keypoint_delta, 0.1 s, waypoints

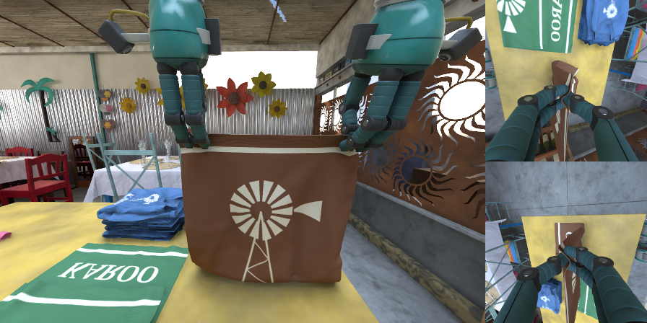R 164 10 242, -1 93 37, 1 37 -93, 0, tips 0 -4 146, 12 5 147, -12 4 146. L -67 5 242, 0 93 36, 1 -36 93, 0, tips 0 3 146, 12 -5 147, -12 -5 148. Base. Head 0 10. Camera 1098, 0 17 99, 100 0 0

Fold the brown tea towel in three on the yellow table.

R499530481501502495501501495t500527483i500478488m500481489 L500529485500504492500505482t500473483i500520489m500523487 B500500500 E500503
